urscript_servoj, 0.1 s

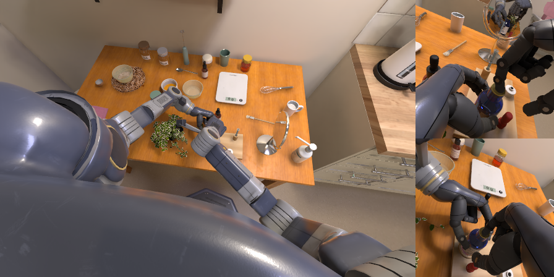R joints -39 18 -27 80 -27 -75 79, 386 141 126, 5 18 -98, 99 -12 3, 20, tips 15 22 124, 15 69 124, 7 44 74, -10 40 66, -21 39 59. L joints 42 39 -71 34 108 -82 -55, 413 141 74, -60 -57 -56, -69 73 0, 38, tips 15 -19 124, 24 -71 125, 7 -72 125, -10 -43 56, -22 -42 51. Torso joints 695. Base. Head 22 66. Camera 86 23 783, 38 15 -91, 38 -93 0
servoj([-0.6840, 0.3078, -0.4721, 1.3961, -0.4648, -1.3173, 1.3768]) # right
rq_move(203) # right
set_thumb([0.015, 0.022, 0.124]) # right
set_index([0.015, 0.069, 0.124]) # right
set_middle([0.007, 0.044, 0.074]) # right
set_ring([-0.010, 0.040, 0.066]) # right
set_little([-0.021, 0.039, 0.059]) # right
servoj([0.7290, 0.6764, -1.2442, 0.5890, 1.8912, -1.4277, -0.9540]) # left
rq_move(155) # left
set_thumb([0.015, -0.019, 0.124]) # left
set_index([0.024, -0.071, 0.125]) # left
set_middle([0.007, -0.072, 0.125]) # left
set_ring([-0.010, -0.043, 0.056]) # left
set_little([-0.022, -0.042, 0.051]) # left
set_torso([0.695])
set_base([0.000, 0.000, 0.0000])
set_head([0.3873, 1.1502])

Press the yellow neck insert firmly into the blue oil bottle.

servoj([-0.6816, 0.3089, -0.4685, 1.3781, -0.4440, -1.3129, 1.3698]) # right
rq_move(185) # right
set_thumb([0.015, 0.018, 0.124]) # right
set_index([0.015, 0.080, 0.125]) # right
set_ring([-0.010, 0.040, 0.065]) # right
set_little([-0.021, 0.040, 0.059]) # right
servoj([0.7280, 0.6775, -1.2439, 0.5894, 1.8927, -1.4292, -0.9513]) # left
rq_move(195) # left
set_thumb([0.018, -0.048, 0.115]) # left
set_index([0.022, -0.056, 0.121]) # left
set_middle([0.006, -0.057, 0.120]) # left
set_ring([-0.011, -0.042, 0.056]) # left
set_little([-0.021, -0.042, 0.052]) # left
set_base([0.000, 0.000, -0.0002])
set_head([0.3859, 1.1486])
